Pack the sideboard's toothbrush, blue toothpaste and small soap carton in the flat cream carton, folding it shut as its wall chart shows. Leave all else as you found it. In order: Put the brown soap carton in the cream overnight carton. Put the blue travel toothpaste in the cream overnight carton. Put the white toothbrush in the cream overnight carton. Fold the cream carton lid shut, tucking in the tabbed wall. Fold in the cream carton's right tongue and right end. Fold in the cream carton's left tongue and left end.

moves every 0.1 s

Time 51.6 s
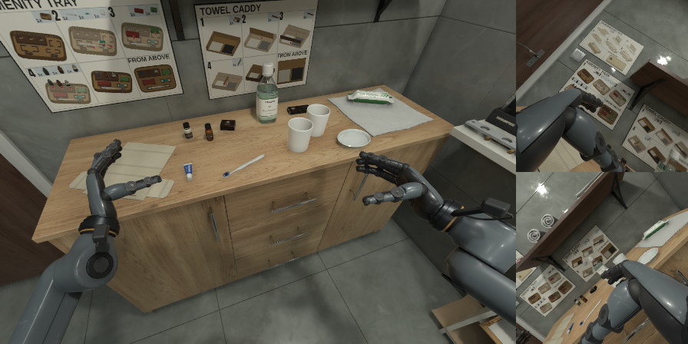C545 R557589332403509522521494598096t517487622i529606624m506607625r482607621e624577213 L430587343550503587578543454096t517513622i529394624m506393625r482393621e416613205

hold
R500497500 L500498500
R500491500e500492500 L500491500e500491500
R500484500e500483500 L500483500e499482500
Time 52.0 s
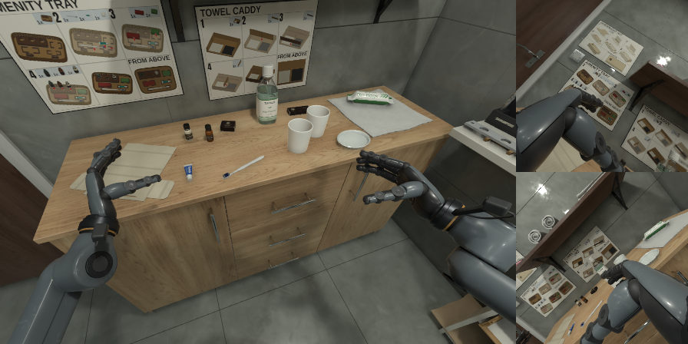C545 R557589332403509522521494598096t517487622i529606624m506607625r482607621e624578213 L430587343550502587578543454096t517513622i529394624m506393625r482393621e417615205

R500477500e500477500 L500477500e501478500
R500473500e501475500 L500474500e504480500
R500474500e501476500 L500474500e502479500
R500478500e500478500 L500478500e500479500
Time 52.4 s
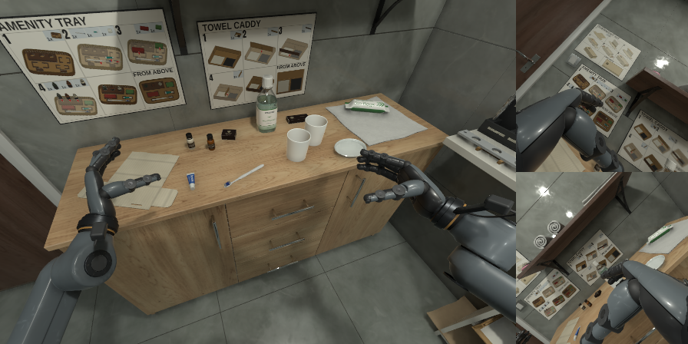C545 R558588332403509522521494598096t517487622i529606624m506607625r482607621e624577213 L430586343550503587578543454096t517513622i529394624m506393625r482393621e417615205

R500479500e500479500 L500479500e500479500
R499479500e500479500 L500479500e500479500
R500481500e499480500 L500480500e498478499
R500487500e499484500 L500486500e495477499
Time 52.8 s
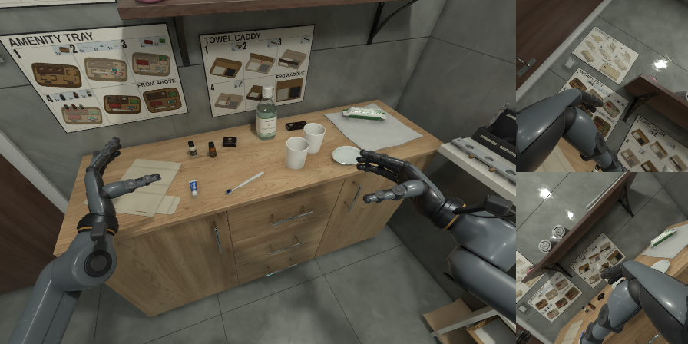C545 R558588332403509522521494598096t517487622i529606624m506607625r482607621e624577213 L430586343549502587578543454096t517513622i529394624m506393625r482393621e417615205

Le496487499
R500499500
hold
hold
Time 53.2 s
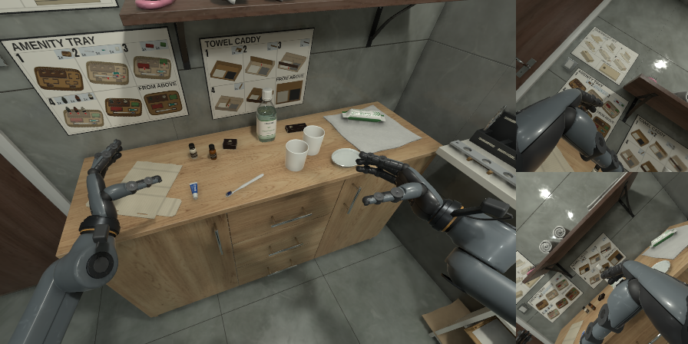C545 R557589332403509522521494598096t517487622i529606624m506607625r482607621e624577213 L430587343550503587578543454096t517513622i529394623m506393625r482393621e416613205

hold
hold
L500498500500501498500
L501495500501502494500
L503490500503503489500
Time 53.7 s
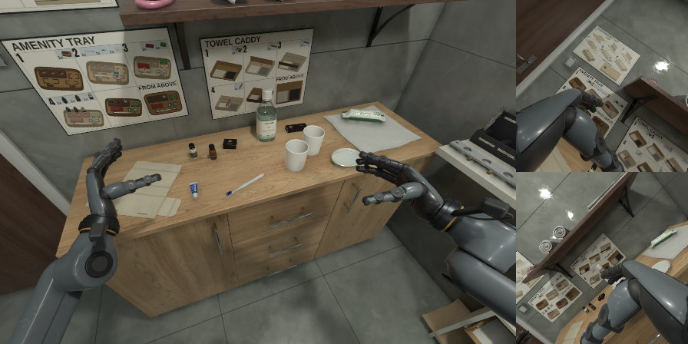C545 R557589332403509522521494598096t517487622i529606624m506607625r482607621e624577213 L430586343551499586580538453096t517513622i529394623m506393625r482393621e416613205

L504484499504505484500
L505480499505507478500
L504477499506509472500
L503474500506511467500
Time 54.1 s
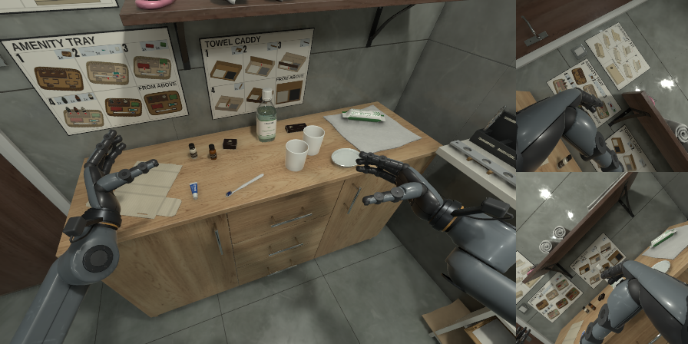C545 R557589332403509522521494598096t517487622i529606624m506607625r482607621e624577213 L432576342556473578583513445096t517513622i529394623m506393625r482393621e414613208

L500472500506512462500e494502511
L498472500506514458500e493501512
L495475501505516453500e491501514
L493479503504517449500e491501515
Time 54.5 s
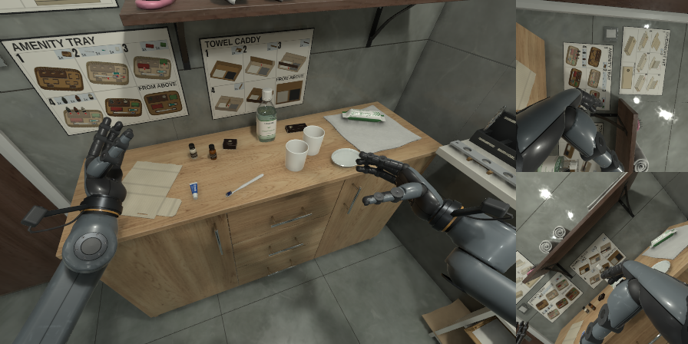C545 R557589332403509522521494598096t517487622i529606624m506607625r482607621e624577213 L430563342540434563561468428096t517513622i529394623m506393625r482393621e410614213

L490484506503518446500e491501516
L490490509501519443500e490500517
L491498512499520440500e489499518
L493508516496520438500e489498519
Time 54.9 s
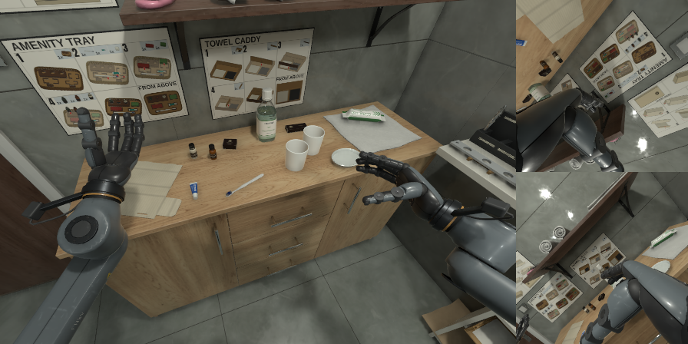C545 R557589332403509522521494598096t517487622i529606624m506607625r482607621e624577213 L425560346491419557496443418096t517513622i529394623m506393625r482393621e406614220

L498517520493519436500e489497520
L505525522490519435500e488496520
L514532522486518434500e487494520
L522539519482516435500e487493520
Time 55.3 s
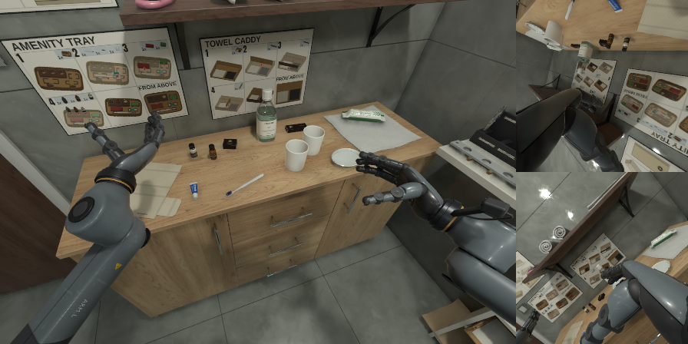C545 R557589332403509522521494598096t517487622i529606624m506607625r482607621e624577213 L427573356448463577428471437096t517513622i529394623m506393625r482393621e402613229

L526541516480513437500e487492519
L524540513478509439500e487492518
L522536509476506441500e488491517
L524532505475503443500e489491515
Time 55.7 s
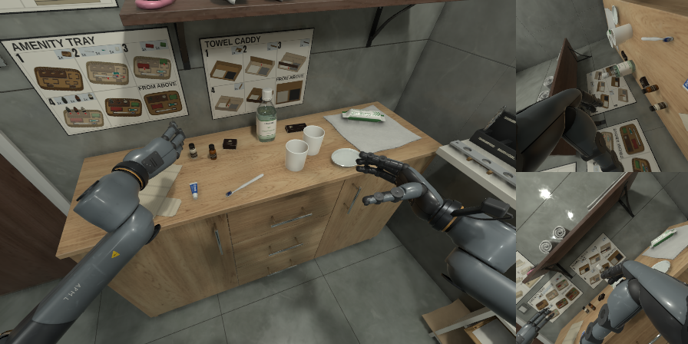C545 R557589332403509522521494598096t517487622i529606624m506607625r482607621e624577213 L438592361458536583419526448096t517513622i529394623m506393625r482393621e397610236

L526528500474501446500e490491515
L529525496472500449500e490491514
L531520493471498453500e491491514
L531515490471497457500e492490513
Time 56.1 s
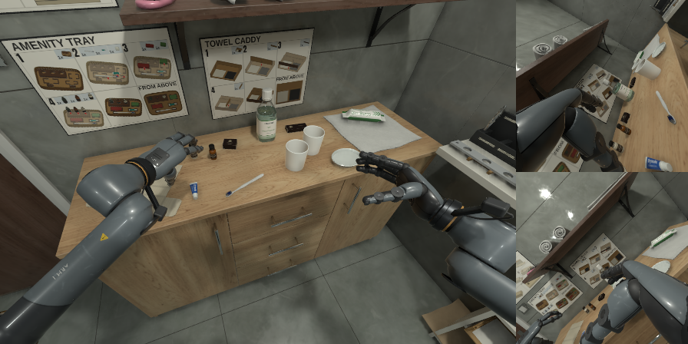C545 R557589332403509522521494598096t517487622i529606624m506607625r482607621e624577213 L452604359502582557450551430096t517513622i529394623m506393625r482393621e394606242

L529512488471496461500e493491511
L528509486471496465500e493492511
L526505486473496470500e494492510
L523503486474496473500e495493509
